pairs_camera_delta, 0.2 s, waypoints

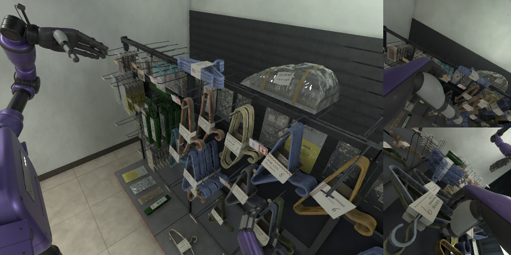R 357 454 991, 72 -41 55, -68 -53 50, 63, tips 26 44 217, 37 134 219, 7 133 219, -21 132 213, -48 142 191. L -518 -381 1076, 81 58 1, -36 51 -78, 168, tips 26 19 216, 37 -182 218, 7 -183 219, -22 -184 213, -49 -181 180. Camera 2247, 0 -82 -57

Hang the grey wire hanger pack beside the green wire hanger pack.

R: position x=+0 y=+0 z=+0 rotation rx=+0.1 ry=-0.1 rz=+0.0 grip=-15 thumb thumb_x=-1 thumb_y=+28 thumb_z=-7 index index_x=-1 index_y=-14 index_z=-2 middle middle_x=+1 middle_y=-11 middle_z=-2 ring ring_x=+0 ring_y=-3 ring_z=-1 little little_x=+0 little_y=+1 little_z=+0 | L: position x=+0 y=+0 z=+0 rotation rx=+0.0 ry=+0.1 rz=+0.0 grip=-7 thumb thumb_x=+3 thumb_y=-10 thumb_z=+1 index index_x=+1 index_y=-8 index_z=-3 middle middle_x=-3 middle_y=+19 middle_z=+2 ring ring_x=+0 ring_y=+2 ring_z=+0
